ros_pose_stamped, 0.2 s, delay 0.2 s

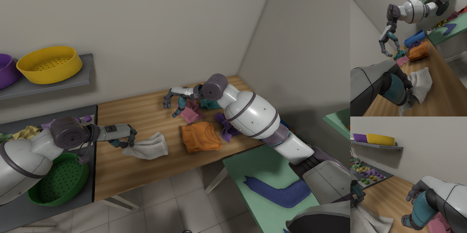R 611 -44 181, -13 43 -89, 87 48 10, 43, tips 21 26 154, 30 90 154, 6 90 155. L 484 171 113, 7 -10 -99, -47 87 -12, 0, tips 22 -46 153, 31 -66 156, 6 -68 151. Base. Head -7 51. Camera 156 -9 694, 62 -8 -78, -12 -99 0
right_pose: {position: {x: 0.6108, y: -0.0441, z: 0.1807}, orientation: {x: -0.487, y: -0.843, z: -0.156, w: 0.168}}
right_gripper: {position: 0.0434}
right_thumb: {thumb_x: 0.0211, thumb_y: 0.0261, thumb_z: 0.1535}
right_index: {index_x: 0.0302, index_y: 0.0900, index_z: 0.1544}
right_middle: {middle_x: 0.0058, middle_y: 0.0898, middle_z: 0.1545}
left_pose: {position: {x: 0.4839, y: 0.1706, z: 0.1128}, orientation: {x: -0.247, y: 0.967, z: -0.055, w: 0.022}}
left_gripper: {position: 0.0002}
left_thumb: {thumb_x: 0.0220, thumb_y: -0.0465, thumb_z: 0.1533}
left_index: {index_x: 0.0314, index_y: -0.0660, index_z: 0.1559}
left_middle: {middle_x: 0.0063, middle_y: -0.0682, middle_z: 0.1514}
base: {forward: 0.0000, left: 0.0000, turn_left: 0.000}
head: {pan: -0.122, tilt: 0.894}

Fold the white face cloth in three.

right_pose: {position: {x: 0.6105, y: -0.0442, z: 0.1803}, orientation: {x: -0.487, y: -0.843, z: -0.156, w: 0.168}}
right_gripper: {position: 0.0436}
right_thumb: {thumb_x: 0.0212, thumb_y: 0.0258, thumb_z: 0.1535}
right_index: {index_x: 0.0301, index_y: 0.0901, index_z: 0.1543}
right_middle: {middle_x: 0.0058, middle_y: 0.0899, middle_z: 0.1545}
left_pose: {position: {x: 0.5183, y: 0.1704, z: 0.1922}, orientation: {x: -0.338, y: 0.936, z: -0.090, w: 0.042}}
left_gripper: {position: 0.0000}
left_thumb: {thumb_x: 0.0262, thumb_y: -0.0816, thumb_z: 0.1374}
left_index: {index_x: 0.0278, index_y: -0.0378, index_z: 0.1428}
left_middle: {middle_x: 0.0065, middle_y: -0.0645, middle_z: 0.1497}
base: {forward: -0.0001, left: 0.0001, turn_left: 0.000}
